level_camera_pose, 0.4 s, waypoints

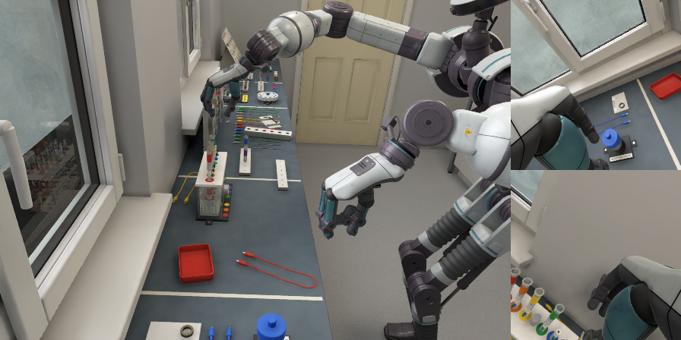R -100 467 1267, -11 99 3, -99 -11 -12, 30, tips 22 33 153, 34 83 155, 9 83 154. L 188 470 635, 0 100 0, 96 0 28, 15, tips 22 -34 153, 23 -83 155, 9 -54 93. Base. Camera 777, 2 48 88, 100 -4 0
R475617567489599503401489488030t500500500i500500500m500500500 L547617409500600500596500528015t500500500i500500500m500500500 B500500500

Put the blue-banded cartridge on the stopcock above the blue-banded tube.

R485628603490599505401490495030 L547617409500600499596500528014
